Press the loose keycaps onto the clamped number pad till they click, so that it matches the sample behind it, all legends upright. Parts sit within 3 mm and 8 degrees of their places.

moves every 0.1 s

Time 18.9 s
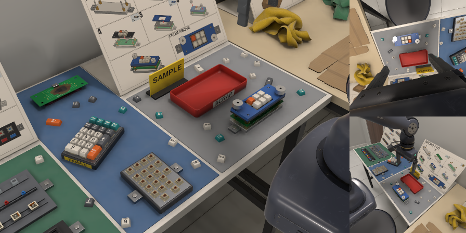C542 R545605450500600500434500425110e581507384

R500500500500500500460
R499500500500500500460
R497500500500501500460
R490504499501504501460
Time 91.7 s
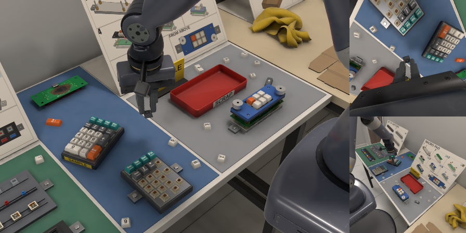C542 R485647420498599512401500483015e536523393

R512499471500544500500
R512499471499543500500
R511500472499542500500
R510501475500537500500
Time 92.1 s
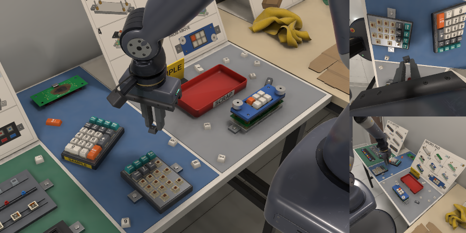C542 R490647407506599511411500546015e536522387

R508504479500530500500
R506511485500521500500
R504519491500514500500
R502522496
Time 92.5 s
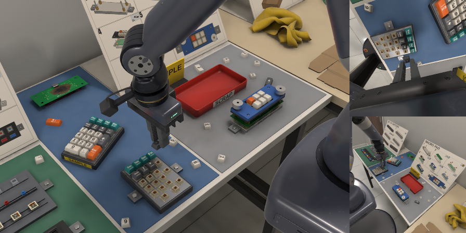C542 R492652400509599509432500574015e533524385

R501521499
R501514500
R501507500
hold
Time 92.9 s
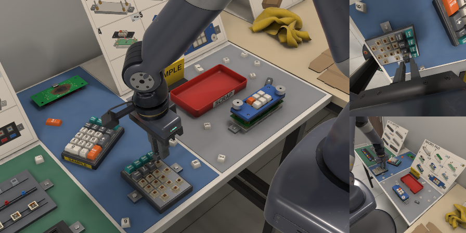C542 R492659399509599508433500574015e528528386

R501500500500501500500
hold
hold
hold
R501503501
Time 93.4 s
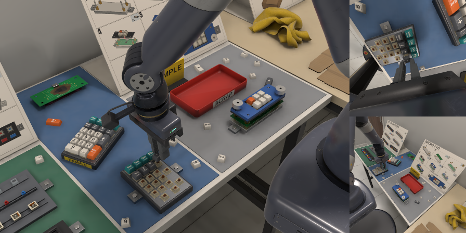C542 R492659399509599508434500575015e528528386

R501506500
R501506500
R501504500
R501503501
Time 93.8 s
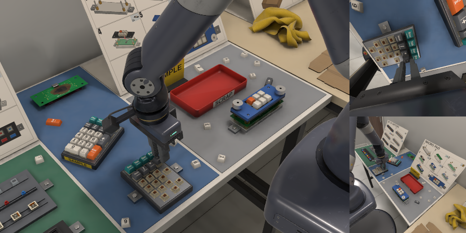C542 R492662399509599508434500575015e526529386

R501502501
R501502500
hold
hold
R501502500500500500510
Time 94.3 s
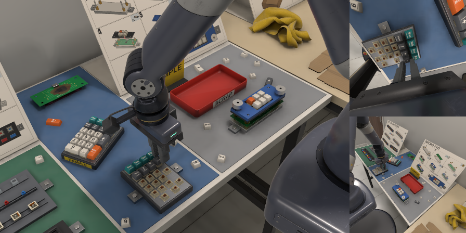C542 R492662399509599508434500575015e526530386

R501502500499500500509
R501502501
hold
R499499502499500501500
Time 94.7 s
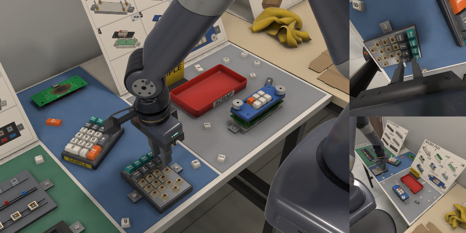C542 R493662399509599507434500575023e526529386

R500494502496500503500
R501493497494500504500
R503496488493500505500
R503501486495500504500
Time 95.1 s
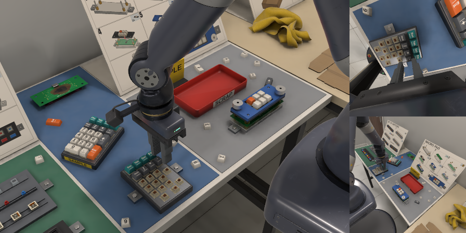C542 R493660397504600500433503575024e529527387

R503506493
R502509498499500500500
R501510500
R501510500
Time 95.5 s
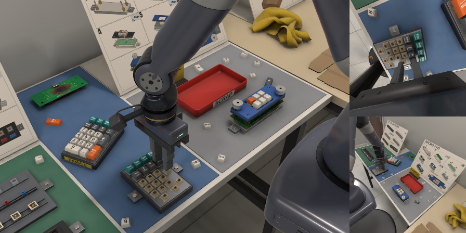C542 R493662395502600498433503575024e528528387

hold
hold
R501503500499500499505
R502496500
